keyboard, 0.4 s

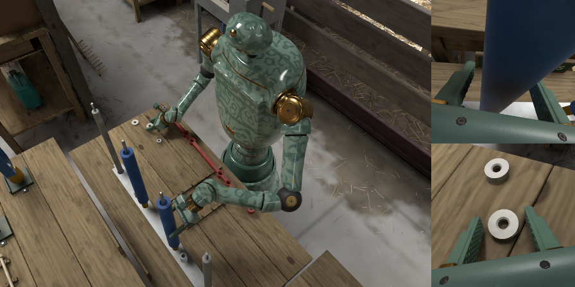R -351 1427 1166, -74 64 20, 25 0 97, 54. L -169 1193 489, -71 59 -39, -48 0 88, 70. Base. Camera 1443, 0 81 59, 100 -1 0

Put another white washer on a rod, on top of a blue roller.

R> a1 x54 L> d42 r1 w23
